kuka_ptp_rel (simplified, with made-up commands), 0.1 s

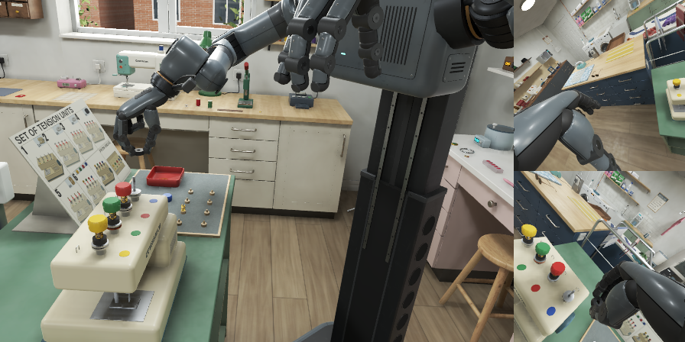R joints 20 61 -40 121 21 -79 78, 547 -262 289, 0 0 -100, 93 -37 0, 14, tips 17 31 123, 25 62 124, 6 62 124, -13 42 57. L joints 37 67 -12 127 61 -95 48, 548 257 542, 0 0 -100, -100 0 0, 96, tips 17 13 122, 29 -106 123, 6 -107 125, -18 -107 121. Torso joints 865. Camera 858 515 597, -59 -70 -40, -78 62 6

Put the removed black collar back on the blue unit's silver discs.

R: PTP_REL {A1 1.81, A2 -2.67, A3 -1.64, A4 -2.44, A5 -1.11, A6 -0.36, A7 0.23}
R: GRIP(0.0)
L: PTP_REL {A1 0.07, A2 0.00, A3 -0.03, A4 0.14, A5 -0.01, A6 -0.10, A7 0.13}
